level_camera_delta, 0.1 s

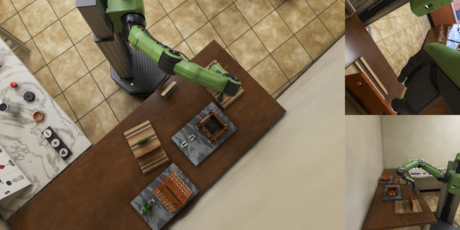R 237 1217 408, 33 89 32, -74 3 67, 29, tips 15 25 124, 21 70 125, 4 69 125, -12 70 122. Base. Camera 1397, 0 99 16, 100 0 0

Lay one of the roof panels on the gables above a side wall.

R503528505500498500499t500500500i500500500m500499500r500501500 B500500500
